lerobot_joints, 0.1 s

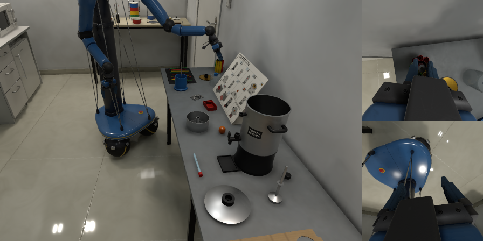R joints 10 -35 99 0 -73 -5, 136 -225 636, -15 3 -99, -9 -100 -2, 94. L joints 17 35 61 -5 -69 11, 709 422 874, 42 21 -88, 46 -89 0, 25. Torso joints 685. Base. Camera 1500 -1276 1520, -46 69 -56, 82 57 3
{"right_j1.pos": 10.0, "right_j2.pos": -34.8, "right_j3.pos": 98.6, "right_j4.pos": 0.1, "right_j5.pos": -72.7, "right_j6.pos": -5.0, "right_grip.pos": 100, "left_j1.pos": 16.5, "left_j2.pos": 35.2, "left_j3.pos": 61.0, "left_j4.pos": -5.3, "left_j5.pos": -68.7, "left_j6.pos": 11.5, "left_grip.pos": 26, "t1.pos": 685.1, "forward.pos": 0.0, "left.pos": 0.0, "turn_left.pos": 0.0}

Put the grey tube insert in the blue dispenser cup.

{"right_j1.pos": 10.0, "right_j2.pos": -34.8, "right_j3.pos": 98.6, "right_j4.pos": 0.1, "right_j5.pos": -72.7, "right_j6.pos": -5.0, "right_grip.pos": 100, "left_j1.pos": 16.5, "left_j2.pos": 35.2, "left_j3.pos": 61.0, "left_j4.pos": -5.2, "left_j5.pos": -68.8, "left_j6.pos": 11.4, "left_grip.pos": 0, "t1.pos": 685.1, "forward.pos": 0.0, "left.pos": 0.0, "turn_left.pos": 0.0}
